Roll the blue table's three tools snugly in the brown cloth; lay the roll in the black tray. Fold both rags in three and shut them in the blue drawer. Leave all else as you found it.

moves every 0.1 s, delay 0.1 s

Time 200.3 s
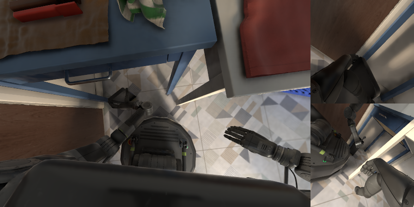C585 R589634217481598509413479545050t515514624i521579625m504579625r487579622l473582610e634519220 L431668275441524577580501560096t515526616i521383617m505384620r488385617l471390598e438618205 E505555

L501499494501508500500
L501499493500508500500
L501499493500508500500
L501499493500509500500
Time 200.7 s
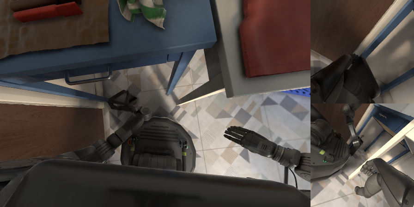C585 R589634217481598509413479545050t515514624i521579625m504579625r487579622l473582610e634519220 L432668273451524584586501551096t515526616i521383617m505384620r488385617l471390598e433617202 E505555

L501499493500509500500
L501499494500508500500
L501499496500505500500
hold
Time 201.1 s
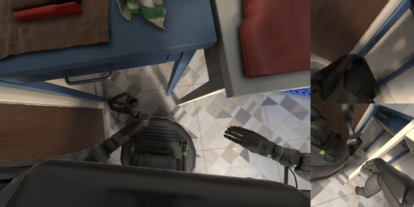C585 R589634217481598509413479545050t515514624i521579625m504579625r487579622l473582610e634519220 L433668270461524589592501540096t515526616i521383617m505384620r488385617l471390598e429616198 E505555

hold
Lt498483506r500513504
hold
B496499500
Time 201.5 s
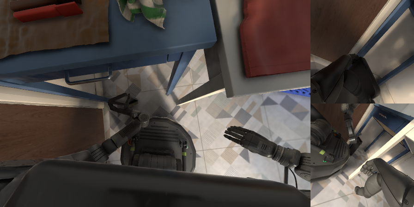C585 R589634217481598509413479545050t515514624i521579625m504579625r487579622l473582610e634519220 L433668270462524589592502538096t516526616i521383617m505385620r488385618l471390598e428616197 E505555

B484495500
B469491500
B458487500
B457487500
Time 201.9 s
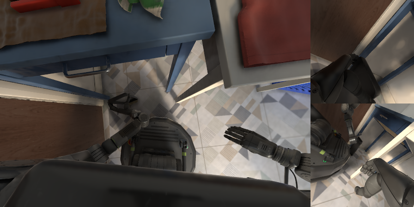C585 R589634216481598509413479545050t515514624i521579625m504579625r487579622l473582610e634518221 L433668269462524589592502539096t517526616i521383617m505385620r488385618l471390598e428615199 E505555

B468491500
B485496500
Lt495482506r501512504
hold
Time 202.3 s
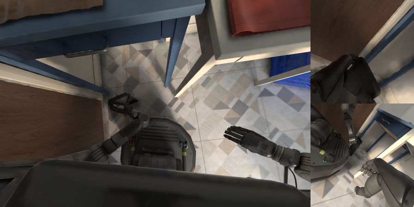C584 R588635218481598510413479545050t515514624i521579625m504579625r487579622l473582610e634519221 L433668271462524589592501539096t517526616i521383617m504385620r488385618l471390598e428616198 E505555

hold
hold
hold
hold
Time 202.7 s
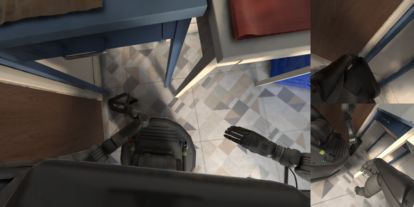C585 R589634217481598509413479545050t515514624i521579625m504579625r487579622l473582610e634519220 L433668270462524589592502539096t516526616i521383617m504385620r488385618l471390598e428616197 E505555

hold
L500496500500506500500e494497492
L499492501499511500500t494482506r501511504e487493485
L498490501499514500500e480491485
L498490502499515500500
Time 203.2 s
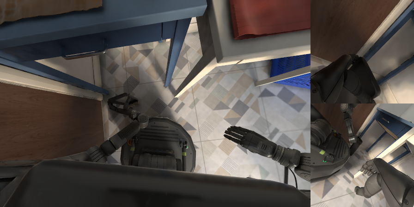C585 R589634217481598509413479545050t515514624i521579625m504579625r487579622l473582610e634519220 L433667270468525592595502532096t516526616i521383617m504385620r488385618l471390598e426614194 E505555

L499491502499515500500
L499491502499515500500
L499491502499514499500
L499491502499515499500
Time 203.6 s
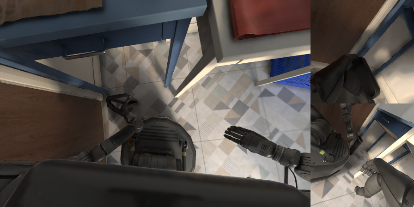C585 R589634217481598509413479545050t515514624i521579625m504579625r487579622l473582610e634519220 L434664272487527596599502513096t515526616i521383617m505384620r488385618l471390598e416610191 E505555

L499490503500515500500
L498490503500515500500
L499491503499514500500
L499491502499514500500
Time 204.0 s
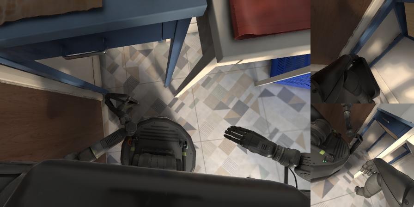C585 R589634217481598509413479545050t515514624i521579625m504579625r487579622l473582610e634519220 L434660273507527596600502492096t515526616i521383617m505384620r488385618l471390598e405605191 E505555

L499491503499515500500e472484508
L498491503499514500500e473484510
L499494502500509500500
hold
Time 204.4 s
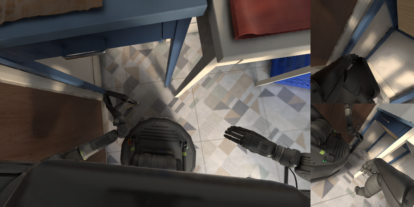C585 R589634217481598509413479545050t515514624i521579625m504579625r487579622l473582610e634519220 L435657274525529592596501473096t515526616i521383617m505384620r488385618l471390598e395599193 E505555

L500498500
L499498500500500500500
hold
hold
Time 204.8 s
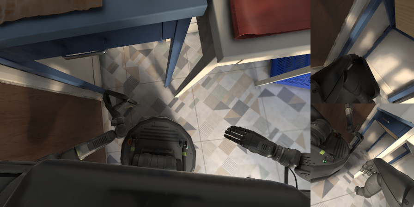C585 R589634217481598509413479545050t515514624i521579625m504579625r487579622l473582610e634519220 L435657274528529592595502470096t515526616i521383617m505384620r488385618l471390598e393598194 E505555

B498496503
Lt497483506r500511503 B492486510
B483472521
L501498499500500500500 B476460529
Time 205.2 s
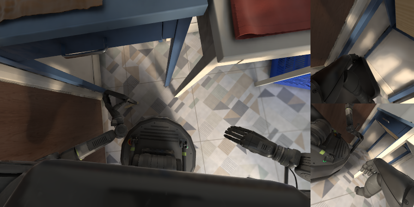C585 R589634216482598509413480545050t515514624i521579625m504579625r487579622l473582610e635518219 L435657274528529591595501470096t515526616i521383617m505384620r488385618l471390598e394598193 E505555

L502497498r501513504 B474456532
B476459529
B482470522
B492486511
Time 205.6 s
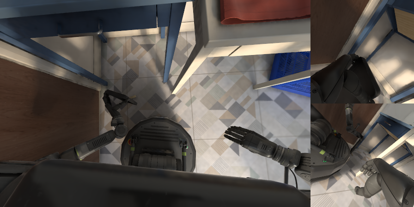C585 R589634217481598510413479545050t515514624i521579625m504579625r487579622l473582610e634519220 L435657274528529591595501470096t515526616i521383617m505384620r488385617l471390598e393598194 E505555

hold
hold
hold
hold
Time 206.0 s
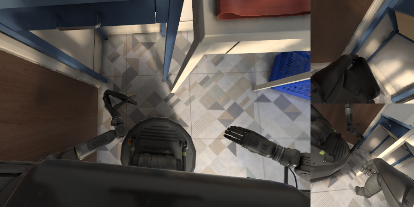C585 R589634217482598509413479545050t515514624i521579625m504579625r487579622l473582610e634518220 L435657274528529591595501470096t515526616i521383617m505384620r488385617l471390598e393598194 E505555

hold
hold
hold
hold
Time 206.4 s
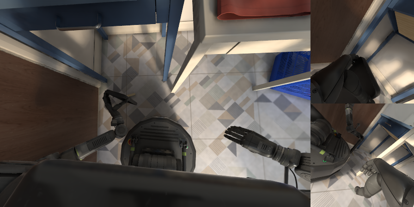C585 R589634217481598509413479545050t515514624i521579625m504579625r487579622l473582610e634519220 L435657274528529591595501470096t515526616i521383617m505384620r488385617l471390598e393598194 E505555

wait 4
R500497500 L500497500
R500492500501500500500e499494501 L500491501501500500500e505494490
R500485501e499487498 L500484502e511488482
R500479500e500478492 L499476502e515480477
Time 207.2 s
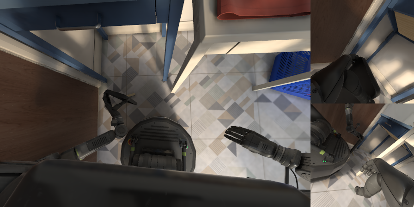C585 R589634217481598510413479545050t515514624i521579625m504579625r487579622l473582610e634518221 L435656274528529591595501470096t515526616i521383617m505384620r488385617l471390598e394598193 E505555

R500474500501500500500e500473489 L499473500501500500500e514476478
R499469500e498468491 L499468500e513474478
R499471500e499470491 L500472500e512476482
R499476500e499474489 L500475500e511478486
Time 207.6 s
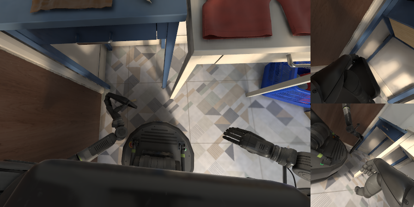C580 R589639226481598512413478545050t515514624i521579625m504579625r487579622l473582610e634523226 L435660284529527592595502470096t515526616i521383617m505384620r488385617l471390598e399604194 E505555

R500477500e500476488 L500477500e511478488
R500476499e500475487 L500476499e511477488
R500476499e500475487 L499477499e511477489
R500476499e500475486 L499477499e511477489
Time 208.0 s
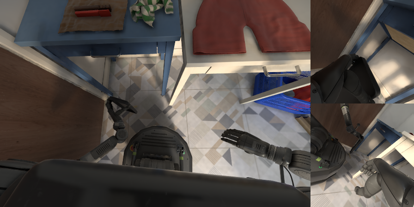C576 R590644234481598511414478545050t515514624i521579625m504579625r487579622l473582610e634527229 L436665293529528592595502469096t515526616i521383617m505384620r488385617l471390598e404610197 E505555

R499477499e500476488 L499477499e511478489
R499477500e500477489 L500478499e511478490
R499477500e499477490 L500478499e511478490
R500477500e499477491 L499478499e512478490
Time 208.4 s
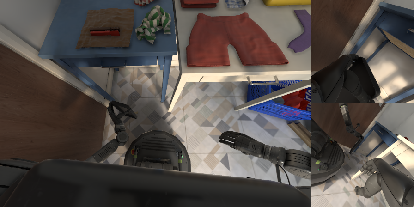C571 R591649242481598512414478545050t515514624i521579625m504579625r487579622l473582610e635532233 L437671302529528592595502469096t515526616i521383617m505384620r488385617l471390598e409615202 E505555

R500477499499500499500e499477494 L500478498499500500500e513478488
R500477499e498477497 L499479499e514479488
R499480499499500500500e498480499 L500482498499500500500e516480489
R499486499e499486499 L499487499e516482492
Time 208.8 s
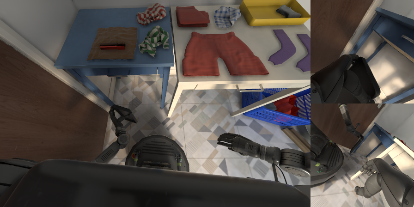C567 R591653250482598511414479546050t515514624i521579625m504579625r487579622l473582610e635536238 L438675309530528591595502469096t515526616i521383617m505384620r488385617l471390598e414619206 E505555

R499493500499500500500e498494504 L500494499499500500500e515490493
R499497500e498498506 L499499499e510497494
hold
hold
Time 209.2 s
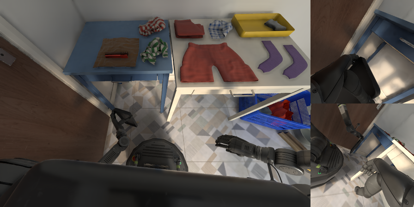C565 R592658254482598510414479546050t515514624i521579625m504579625r487579622l473582610e635540243 L438680313529529591595502469096t515526616i521383617m505384620r488385617l471390598e420623208 E505555

hold
hold
B498500501
B488500508
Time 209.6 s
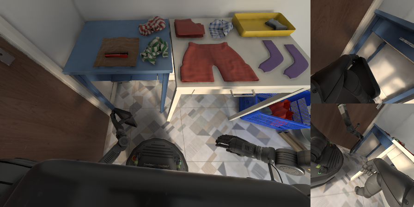C565 R592657254482598510414479546050t515514624i521579625m504579625r487579622l473582610e635540243 L438680313529529591595502469096t515526616i521383617m505384620r488385617l471390598e420622207 E505555

B473499518
B459497526
B454497529
B459497525
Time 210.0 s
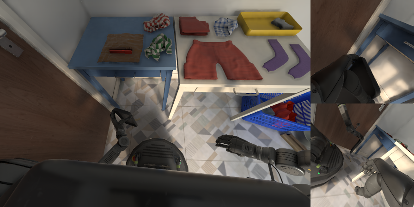C565 R592657253482598509414479546050t515514624i521579625m504579625r487579622l473582610e635539242 L438680312529529591595501469096t515526616i521383617m505384620r488385617l471390598e420622205 E505555

B473498517
hold
hold
hold
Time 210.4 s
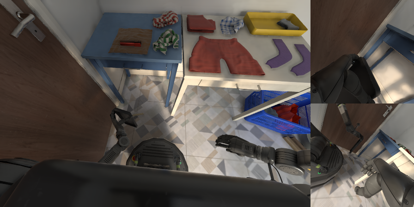C565 R592657255482598510414479546050t515514624i521579625m504579625r487579622l473582610e635540246 L438680314529529591595502469096t515526616i521383617m505384620r488385617l471390598e420623209 E505555

hold
hold
hold
hold
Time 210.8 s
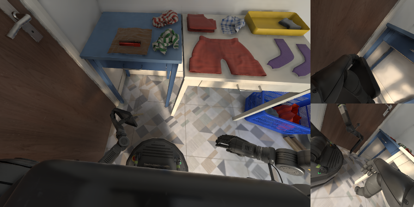C565 R592657254482598510414479546050t515514624i521579625m504579625r487579622l473582610e635540243 L438680313529529591595502469096t515526616i521383617m505384620r488385617l471390598e420622207 E505555

hold
hold
L500499501
L503496503500501500500
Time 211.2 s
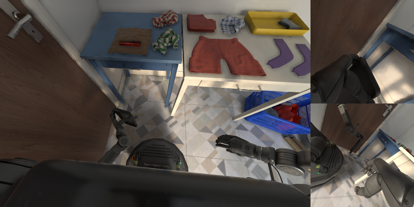C565 R592657254482598510414479546050t515514624i521579625m504579625r487579622l473582610e635540243 L438680313529529591595502469096t515526616i521383617m505384620r488385617l471390598e420622207 E505555

L506493507500503500500e502500499
L511488511500506500500e503500497
L514484513500507500500e505500496
L518480515500509499500e507501495
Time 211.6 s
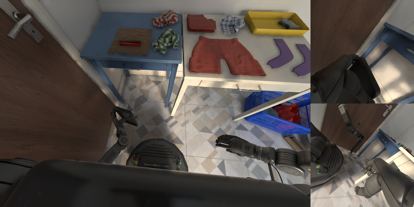C565 R592657254482598510414479546050t515514624i521579625m504579625r487579622l473582610e635540243 L441677315533529590594502465096t515526616i521383617m505384620r488385617l471390598e421623207 E505555

L520478516500510499500e511501494
L521476516500511500500e515502493
L522475515500511500500e521502492
L521475514500511500500e527503492
